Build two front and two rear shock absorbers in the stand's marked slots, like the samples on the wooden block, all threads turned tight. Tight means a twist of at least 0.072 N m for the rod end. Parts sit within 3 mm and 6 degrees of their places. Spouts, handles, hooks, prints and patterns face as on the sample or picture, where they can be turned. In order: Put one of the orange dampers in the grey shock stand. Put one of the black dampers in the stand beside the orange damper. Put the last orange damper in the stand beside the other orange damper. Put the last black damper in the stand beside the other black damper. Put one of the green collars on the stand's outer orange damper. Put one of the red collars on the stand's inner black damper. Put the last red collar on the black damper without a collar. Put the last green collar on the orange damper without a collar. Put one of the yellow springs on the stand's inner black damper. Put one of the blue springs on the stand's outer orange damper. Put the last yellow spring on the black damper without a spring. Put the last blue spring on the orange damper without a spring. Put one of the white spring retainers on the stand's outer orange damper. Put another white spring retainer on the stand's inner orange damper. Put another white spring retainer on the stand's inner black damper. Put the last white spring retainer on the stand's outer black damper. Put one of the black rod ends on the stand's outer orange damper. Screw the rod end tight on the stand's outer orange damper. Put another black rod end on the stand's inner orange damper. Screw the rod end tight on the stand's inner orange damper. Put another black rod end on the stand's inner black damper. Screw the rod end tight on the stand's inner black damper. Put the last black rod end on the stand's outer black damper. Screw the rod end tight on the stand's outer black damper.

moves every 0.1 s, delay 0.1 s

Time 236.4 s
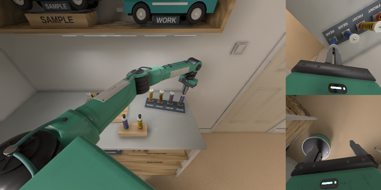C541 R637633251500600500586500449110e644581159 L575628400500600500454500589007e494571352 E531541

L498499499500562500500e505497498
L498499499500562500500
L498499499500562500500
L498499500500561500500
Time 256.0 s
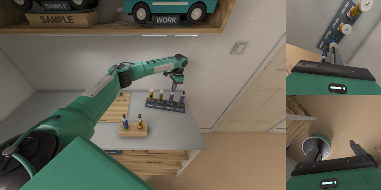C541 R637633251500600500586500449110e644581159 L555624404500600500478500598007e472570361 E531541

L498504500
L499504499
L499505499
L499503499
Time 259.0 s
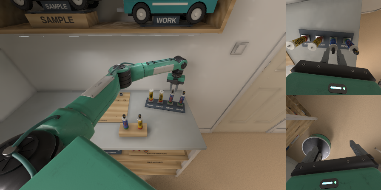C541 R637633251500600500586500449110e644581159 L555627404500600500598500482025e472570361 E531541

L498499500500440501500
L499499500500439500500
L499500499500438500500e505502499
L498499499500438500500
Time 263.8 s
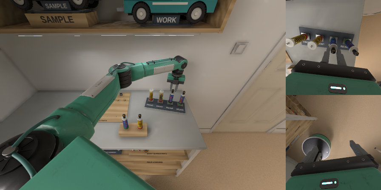C541 R637633251500600500586500449110e644581159 L555627405500600500595500470025e472569361 E531541

L499499499500501500500
hold
hold
hold
L498499500500475500500
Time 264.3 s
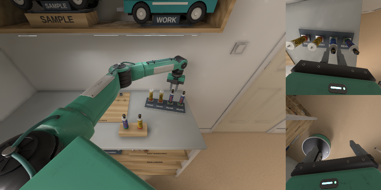C541 R637633251500600500586500449110e644581159 L555627404500600500595500469025e472569361 E531541

L498499500501450500500
L498499499500439500500
L499499499500438500500e504500499
L499499500500439500500
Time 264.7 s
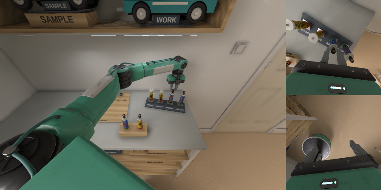C541 R637633251500600500586500449110e644581159 L555627404500600500593500536025e472570361 E531541

L499498500500438500500
L498499499500438500500
L498499499500438501500e504502498
L499499499500438500500
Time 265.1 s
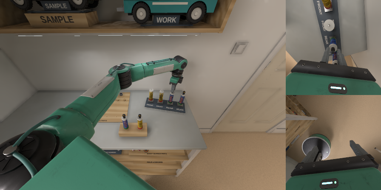C541 R637633251500600500586500449110e644581159 L555627405500600500530500595025e472571361 E531541

L499499499500438500500e504500499
L498500499500438500500
L498499500500439500500
L498499500500438500500e504502499
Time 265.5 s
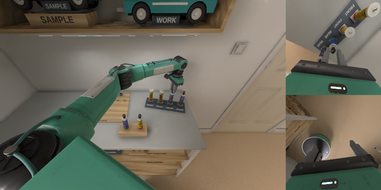C541 R637633251500600500586500449110e644581159 L555627404500600500444500583025e472572361 E531541

L499499499500438500500
L499499499500438500500
L499500499500439500500e502502498
L498499500500438500500
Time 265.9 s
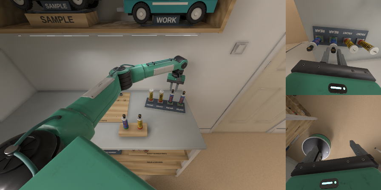C541 R637633251500600500586500449110e644581159 L555627404500600500400500508025e473573360 E531541

L498498500500438500500
L498499499500438500500
L499499499500440500500e503501499
L499500499500451500500
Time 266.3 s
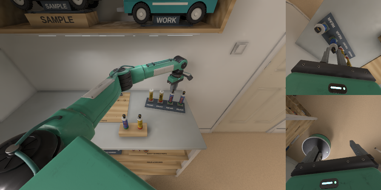C541 R637633251500600500586500449110e644581159 L555627404500600500432500427025e473574360 E531541

L499499500501465500475
L499499499500481500500
L498499499500493500500
hold
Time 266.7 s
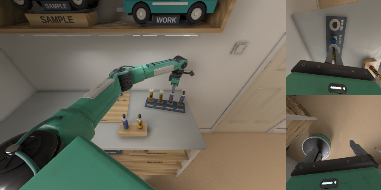C541 R637633251500600500586500449110e644581159 L555627404500600500469499405007e473574360 E531541

L498499500500504500500
L498499500500525500500
L499499500500548499500
L499499499500560499500e502496500
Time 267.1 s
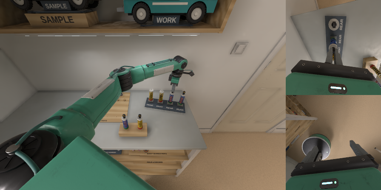C541 R637633251500600500586500449110e644581159 L555627404500600500448500415007e473574360 E531541

L499499499500562500500
L499499499500562500500
L498499500500562500500e504496500
L498499500500562499500
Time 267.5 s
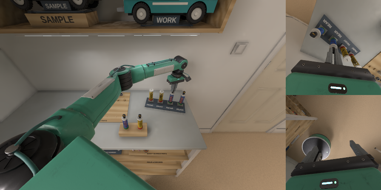C541 R637633251500600500586500449110e644581159 L555627404499600500401499487007e473572360 E531541

L498499500500562499500
L498499499500561500500
L499499499500561500500e504497499
L499499499500562500500
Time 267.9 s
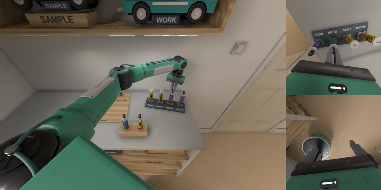C541 R637633251500600500586500449110e644581159 L555627404500600500428500569007e472571361 E531541

L498499500500562500500
L498499499500562500500e502498499
L498499499500562500500
L498499500500562500500
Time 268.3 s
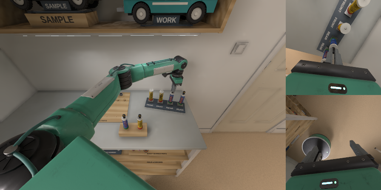C541 R637633251500600500586500449110e644581159 L555627404500600500510500599007e472571361 E531541

L499499500500561500500e505498499
L499499499500561500500
L498499499501562500500
L498499500500562500500e503498499
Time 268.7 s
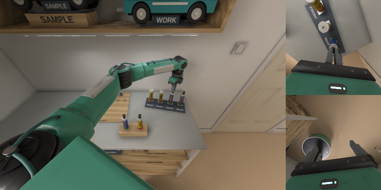C541 R637633251500600500586500449110e644581159 L555627404500600500584500555007e472570361 E531541

L498499500500560500500
L498499500500550500500
L498499499500536500518
L498499500500519500500
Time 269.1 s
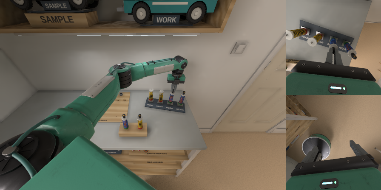C541 R637633251500600500586500449110e644581159 L555627405500600500598500480007e472570361 E531541

hold
L499499499501501500500
hold
L499499499500500499500
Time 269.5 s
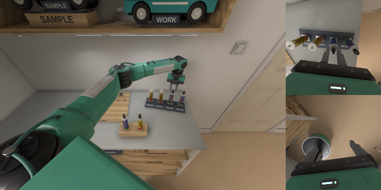C541 R637633251500600500586500449110e644581159 L555627404500600500595501469025e472570361 E531541

hold
hold
L498499500500475500500e503499499
L498499500500450500500
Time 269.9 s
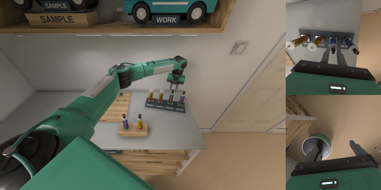C541 R637633251500600500586500449110e644581159 L555627404500600500596500472025e472570361 E531541

L499499500500439500500e505500499
L499500499500438500500
L499499499500439500500
L498499499500438500500e505501500
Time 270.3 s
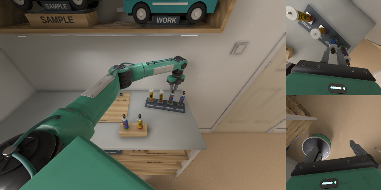C541 R637633251500600500586500449110e644581159 L555627405500600500583500556025e472571361 E531541

L498499499500438501500
L498499500500438500500
L499499499500438500500
L498499499500438500500e504501499
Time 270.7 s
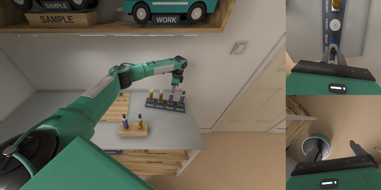C541 R637633251500600500586500449110e644581159 L555627405500600500508500600025e472571361 E531541

L499499499500439500500
L498499500500438500500
L498500499500438500500e503502499
L499499500500438500500
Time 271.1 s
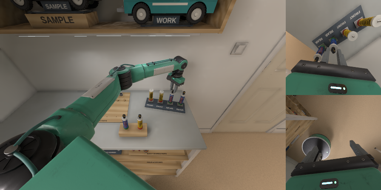C541 R637633251500600500586500449110e644582159 L555627405499600500427500568025e472572360 E531541

L499498500500439500500
L498500499500438500500e503503499
L498500499500438500500
L498499500500438500500
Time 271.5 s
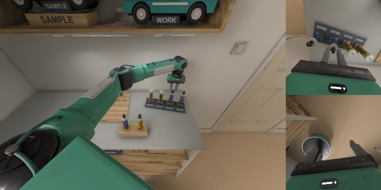C541 R637633251500600500586500449110e644581159 L555627405499600500401499486025e473573360 E531541

L499499499500438500500e504501499
L499499499501440500500
L499498499501451500500
L498499500500464500475
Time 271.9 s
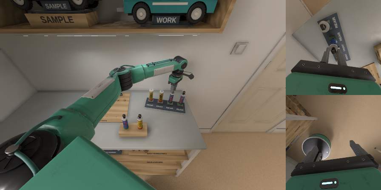C541 R637633251500600500586500449110e644581159 L555627404500600500447500415025e473574360 E531541

L499499500500481499500
hold
L498500499500499500500
L498500499500504500500
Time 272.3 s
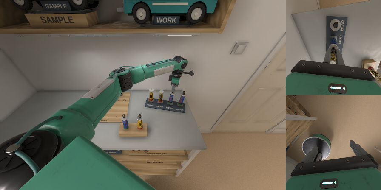C541 R637633251500600500586500449110e644581159 L555627405500600500469500405015e473574360 E531541

L498500499500525500500
L498500500500548500500e504496500
L499500500500560500500
L499500499500562500500
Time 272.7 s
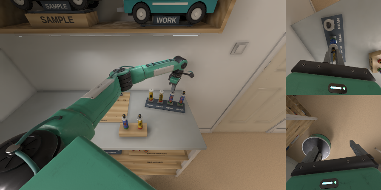C541 R637633251500600500586500449110e644581159 L555627405500600500430500428015e473573360 E531541

L498500499500562500500
L498500500500561500500e504496500
L498500500500561500500
L498500500500562500500
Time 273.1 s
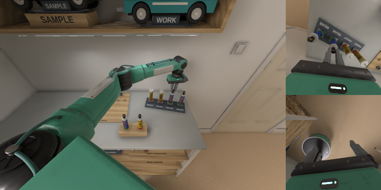C541 R637633251500600500586500449110e644582159 L555627405500600500400500510015e472572361 E531541

L498500499500562500500
L498500499500562500500e504497500
L498500500500562500500
L498500500500562500500
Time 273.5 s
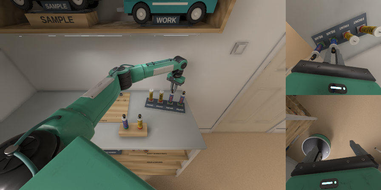C541 R637633251500600500586500449110e644582159 L555627405500600500446500584015e472571361 E531541

L499500500500562500500e505497499
L499500499501561500500
L498500499501561500500
L498500500500562500500
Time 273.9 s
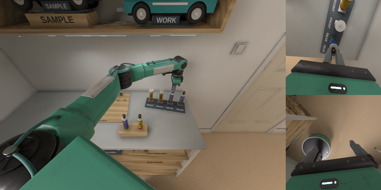C541 R637633251500600500586500449110e644582159 L555627404500600500531500595015e472571361 E531541

L498500500500562500500e505498500
L499500500500562500500
L498500500500562500500
L498500500500559499500
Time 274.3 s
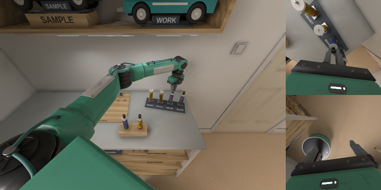C541 R637633252500600500586500449110e644582159 L555627405500600500594500534015e473570361 E531541

L498500500500549499500e502498500
L499500499500536500510
L499500499500520500500
hold
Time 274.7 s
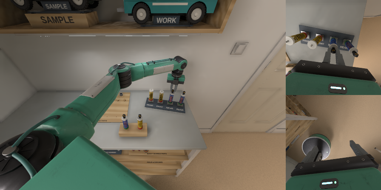C541 R637633251500600500586500449110e644582159 L555627404500600500596500472025e473570361 E531541

hold
hold
hold
L499499500500475500500
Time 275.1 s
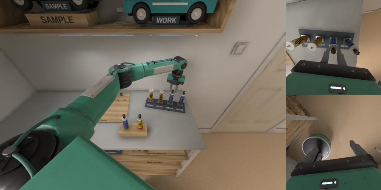C541 R637633251500600500586500449110e644581159 L555627404500600500595500469025e472570361 E531541

L499499500500450500500
L498499499500439500500e504501500
L498499499501438500500
L498498500501438500500
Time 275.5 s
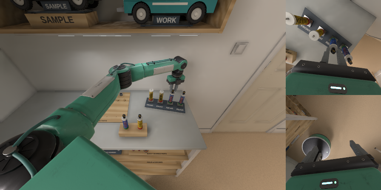C541 R637633251500600500586500449110e644581159 L555627405500600500588500547025e472570361 E531541

L499499499500439500500e505501499
L499499499499438500500
L499499499500438500500
L498499500500438500500e503502499
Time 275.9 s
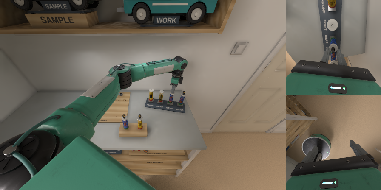C541 R637633251500600500586500449110e644581159 L555627405500600500519500598025e472571361 E531541

L498499499500438500500
L498499500500439500500
L499500499500439500500e505501499
L499500499500438500500
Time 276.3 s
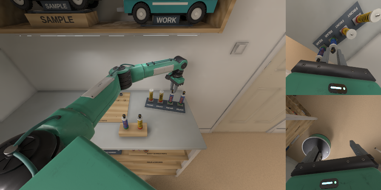C541 R637633251500600500586500449110e644581159 L555627404500600500435500576025e472571361 E531541

L498499499500438500500
L498499499500439500500
L498499500500439500500e505502499
L499499500500438500500
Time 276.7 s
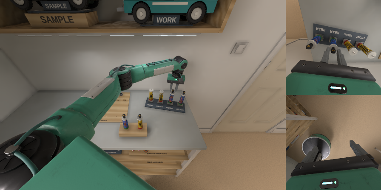C541 R637633251500600500586500449110e644581159 L555627404499600500400499497025e473573360 E531541

L499499500500438500500
L498499499500439500500e503503499
L498499499500440500500
L499499499501451500500
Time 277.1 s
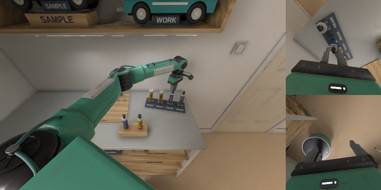C541 R637633251500600500586500449110e644581159 L555627405500600500439499421025e473574360 E531541

L499499499501464500475
L499499500500480499500
hold
hold
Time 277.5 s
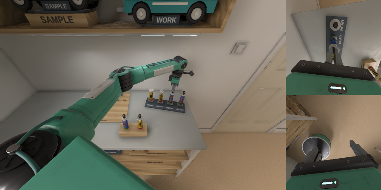C541 R637633251500600500586500449110e644581159 L555627405500600500470500405007e473575360 E531541

L498499499500505500500e503496500
L499499499500525500500e504494500
L499499499500547500500
L498499499500559500500
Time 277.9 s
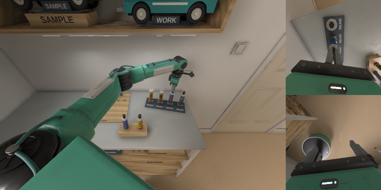C541 R637633251500600500586500449110e644581159 L555627405500600500439500421007e473573360 E531541

L498499499500561499500
L498499500500562500500e504496500
L498499500500562500500
L498499499500562500500
